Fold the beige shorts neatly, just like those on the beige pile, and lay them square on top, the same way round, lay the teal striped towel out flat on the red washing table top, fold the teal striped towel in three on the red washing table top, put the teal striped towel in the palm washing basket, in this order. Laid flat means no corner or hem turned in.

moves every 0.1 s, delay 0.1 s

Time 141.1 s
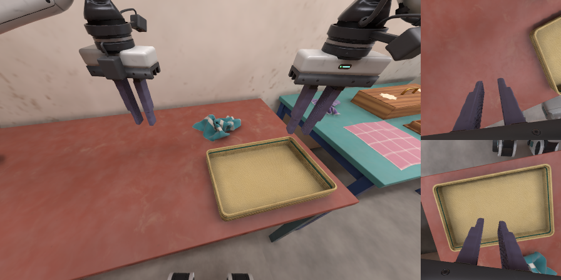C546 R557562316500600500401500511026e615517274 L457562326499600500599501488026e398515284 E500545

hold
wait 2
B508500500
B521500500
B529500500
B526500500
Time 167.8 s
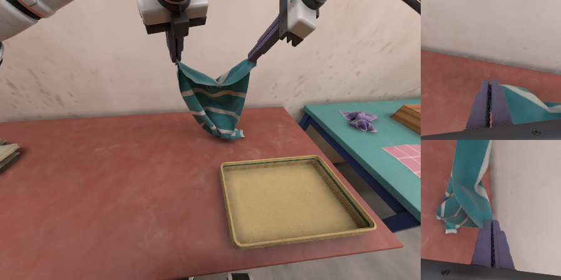C546 R533533369466575556511444582002e603517284 L474533369479574563591491541004e426507293 E500545

R491477499503501499500 L485478495502499500500
R489477499503501500500 L484477495502499500500
R489479499503501500500 L484478496502499500500
R488479498503501500500 L484478496502499501500
R487478498503502500500 L483479495502499501500
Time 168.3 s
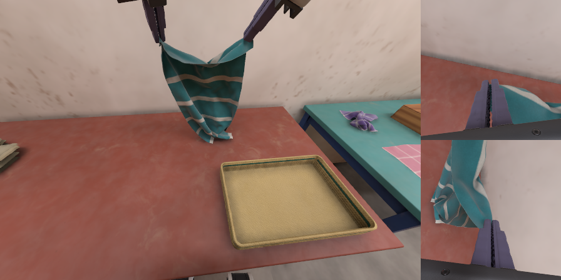C546 R527520369468572561512439579002e597510285 L466520366479571567590488542004e420502289 E500545

R486478498503502499500 L483479495502499500500
R486479498503501499500 L483479495503499500500
R486479498503501500500 L482479496
R486479498503501500500 L482479495502499501500
R484480498503501500500 L482480495502499501500e491491490
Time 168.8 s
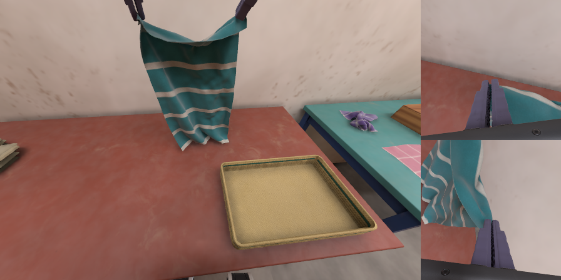C546 R520508368470569565514435575002e589503285 L456508364477568569590487542004e415499285 E500545

R484480498503501500500 L482480495502499500500
R485481497503501500500 L482481495502499500500
R488484498502501500500 L486485496
R491489499502501500500 L489489498501500500500
R495495499 L495494499501500500500
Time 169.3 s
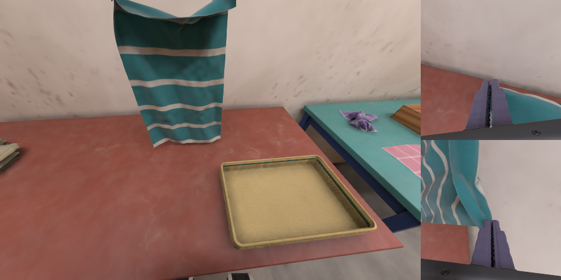C546 R511498367472567569515432572002e580496284 L447498361476566571589486543004e410495280 E500545

L499498500
hold
R501500501
hold
hold
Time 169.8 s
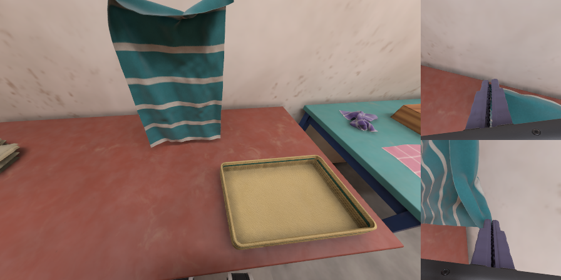C546 R510496366472566570516431571002e579496284 L445496361476565572589486543004e410495280 E500545

hold
hold
hold
E501496
E510478
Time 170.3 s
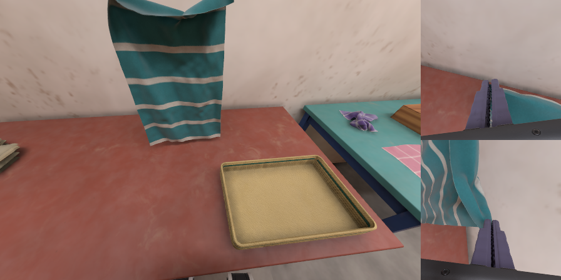C546 R510496366472566570515431571002e579496284 L445496361476565572589486543004e410495280 E500545

E521452
E530433
E529435
R500500500499500500500 E519457
hold
